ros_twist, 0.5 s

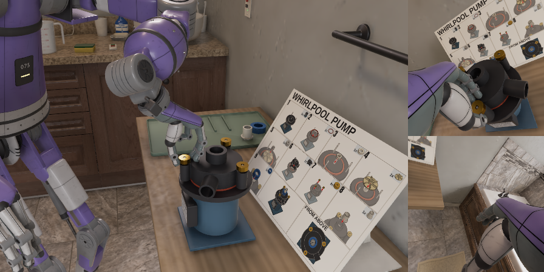R 392 -344 222, 0 0 -100, 100 0 0, 96, tips 15 -12 123, 21 106 124, 4 106 125, -13 107 122. L 489 15 201, 0 -1 -100, -48 -87 1, 29, tips 15 -24 125, 23 -69 125, 6 -69 125, -10 -40 66. Base. Camera 828 -572 596, -40 80 -45, 89 45 1

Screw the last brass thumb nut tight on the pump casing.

right_twist: {linear: {x: 0.000, y: 0.000, z: 0.000}, angular: {x: 0.00, y: 0.00, z: 0.00}}
right_gripper: {position: 0.096}
right_thumb: {thumb_x: 0.000, thumb_y: 0.000, thumb_z: 0.000}
right_index: {index_x: 0.000, index_y: 0.000, index_z: 0.000}
right_middle: {middle_x: 0.000, middle_y: 0.000, middle_z: 0.000}
right_ring: {ring_x: 0.000, ring_y: 0.000, ring_z: 0.000}
left_twist: {linear: {x: -0.002, y: -0.002, z: 0.001}, angular: {x: 0.00, y: 0.01, z: 0.88}}
left_gripper: {position: 0.006}
left_thumb: {thumb_x: 0.000, thumb_y: -0.008, thumb_z: 0.002}
left_index: {index_x: 0.000, index_y: 0.015, index_z: 0.000}
left_middle: {middle_x: 0.000, middle_y: 0.016, middle_z: 0.000}
left_ring: {ring_x: 0.000, ring_y: 0.000, ring_z: 0.000}
cmd_vel: {linear: {x: 0.000, y: 0.000}, angular: {z: 0.000}}
